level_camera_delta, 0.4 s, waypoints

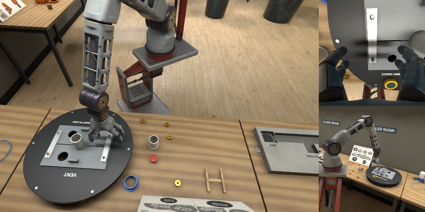R -218 722 437, 0 100 -1, -100 0 4, 112, tips 18 -63 147, 18 66 147, -18 65 147, -18 -65 147. Base. Camera 836, 2 75 66, 100 -3 0

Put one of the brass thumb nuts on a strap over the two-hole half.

R545489564500475501476t500508500i500482499m500483499r500517499 B500500500
